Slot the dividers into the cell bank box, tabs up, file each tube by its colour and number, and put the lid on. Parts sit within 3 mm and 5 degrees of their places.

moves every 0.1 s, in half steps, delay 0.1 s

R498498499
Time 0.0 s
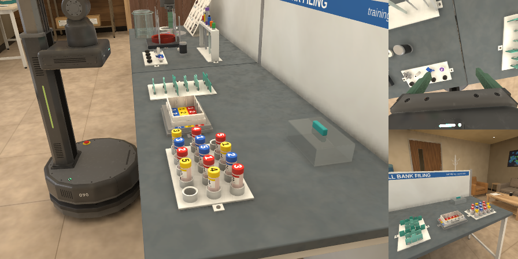C528 R465575672500600500508500400110e399452679

B500499500
B501495500
B501489501
B501483502
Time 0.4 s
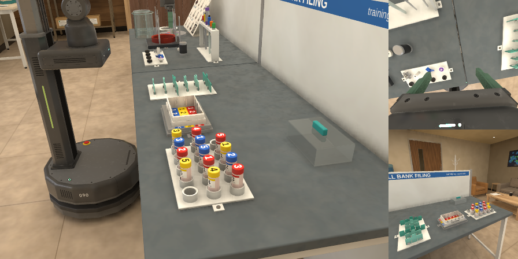C528 R465575671500600500508500400110e399452678

B502479502
B503474502
B503469502
R498500499 B503464503
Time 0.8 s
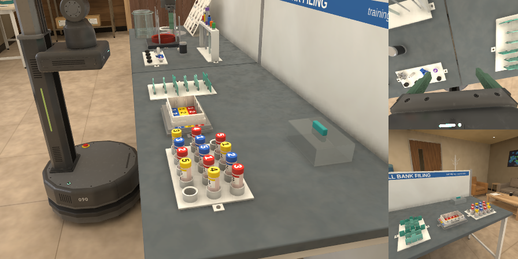C528 R467575663500600500508500400110e401452670

B504459503
B505455503
B505451504
B505447504
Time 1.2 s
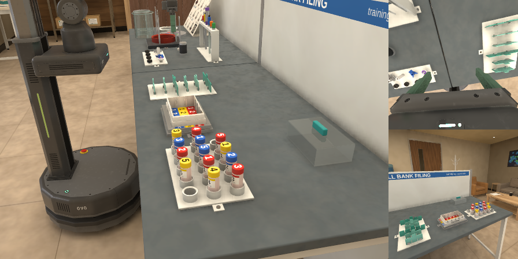C528 R471575644500600500509500400110e404452653

B506443504
B506440504
B507438505
B507435506
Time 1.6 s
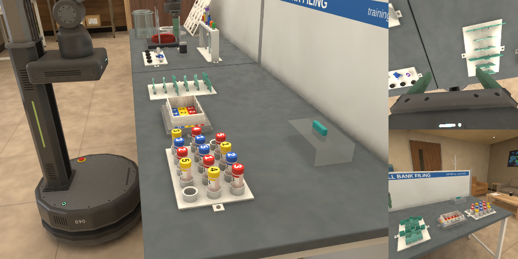C528 R475575621500600500511500401110e408452630

B507432506
B507430505
B507429505
B507427506
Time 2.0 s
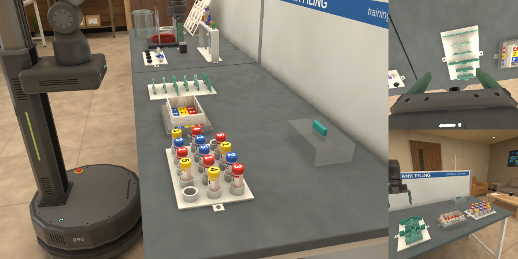C528 R482575594500600500512500401110e414452602

B507426506
B508426505
B508426505
B508426506
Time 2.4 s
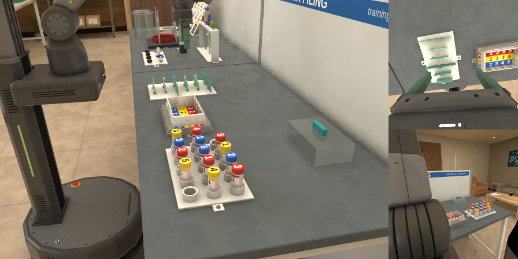C528 R489575565500600500514500401110e421452572

B507427506
B507428506
B507429505
B507431505
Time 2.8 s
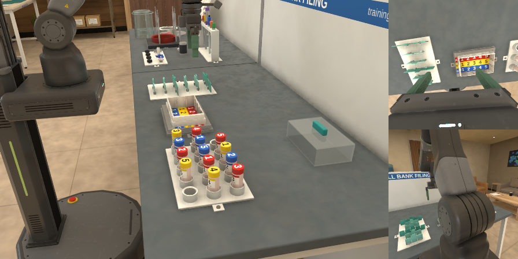C528 R495575540500600500515500401110e429452542

B507433505
B507436505
B507438505
B506441505
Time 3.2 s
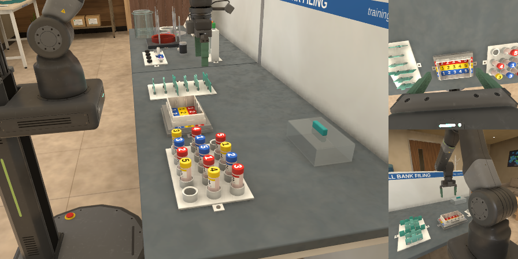C528 R504575510500600500517500401110e436452514

B505445505
B505449504
B505453503
B504457503
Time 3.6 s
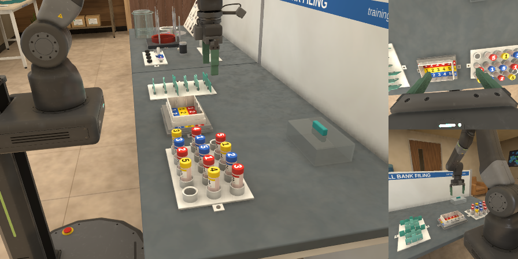C528 R510575489500600500518500402110e443452491

B504461503
B504466503
B503471502
B502476502
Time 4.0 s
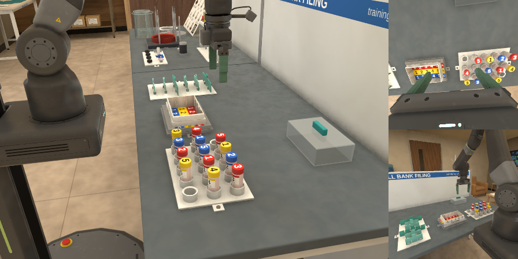C528 R514575476500600500519500402110e447452475

B502481502
B501486501
B501492500
hold
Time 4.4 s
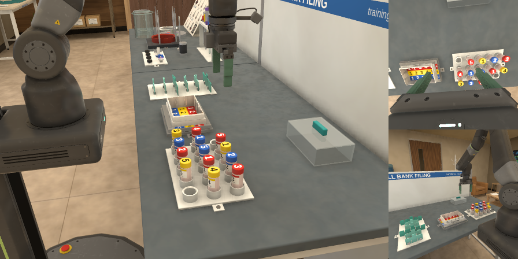C528 R517575468500600500520500402110e450452467

hold
hold
hold
hold
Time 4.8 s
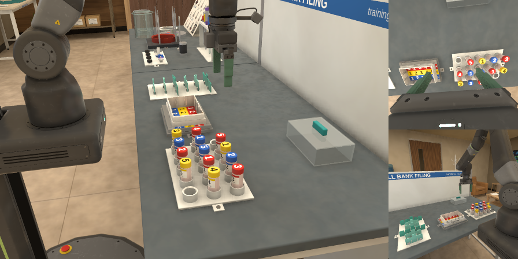C528 R517575467500600500520500402110e450452467

R496498509500496500460
R489498524500490500460
R478500551500480500460
R470500577500470500460
R462498599500462500460
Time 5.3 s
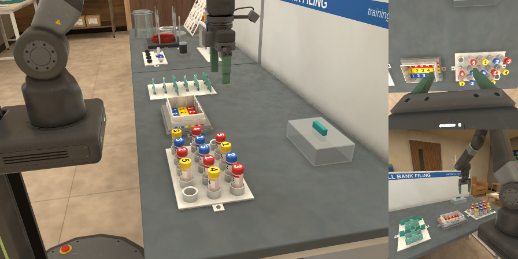C528 R515575473500600500527500404084e448452469

R459498611500458500462
R457498615500456500500
R457500615502454501500
R456500616502454501500
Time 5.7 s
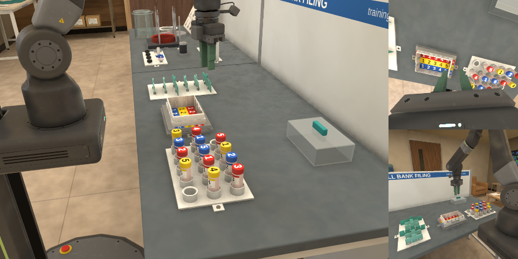C528 R506575496500600499555499417028e443451478

R456498616503456499500
R456498616502456501500
R457500615502454501500
R459500615502454501500
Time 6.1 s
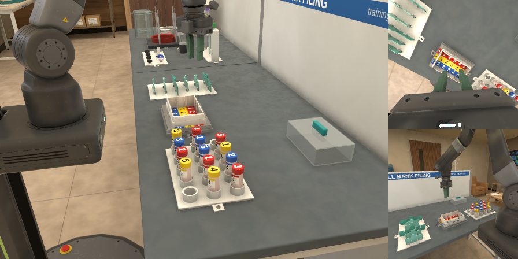C528 R497575521500600499580500440028e439453488

R457500615502454501500
R457502615502454501500
R457510615500456500500
R459526615500456500500
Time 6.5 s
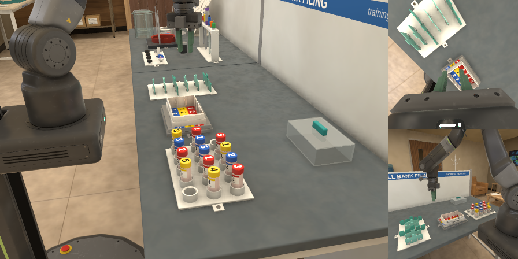C528 R488576547500600499596500471028e436456500

R459544611502456501500
R463562602502460501500
R466578590503464499500
R473590571503470499500
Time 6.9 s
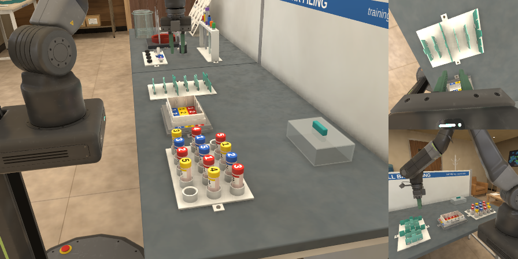C528 R479585571500600499600500503028e435466516

R480594552502478501500
R490588531502488501500
R496578514502494501500
R496562503
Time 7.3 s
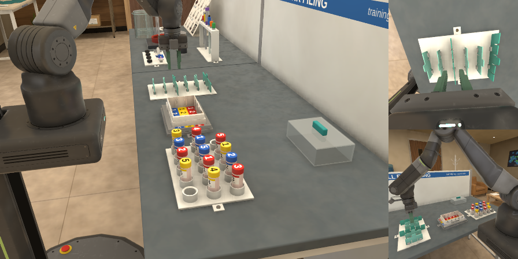C528 R474605584500600499598500520028e436480531

R498546499
R499528497
R499514497501500498500
hold
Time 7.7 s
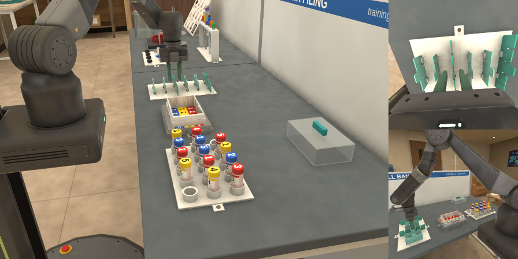C528 R474615585500600500598501521028e438486536

hold
hold
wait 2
R499496497
hold
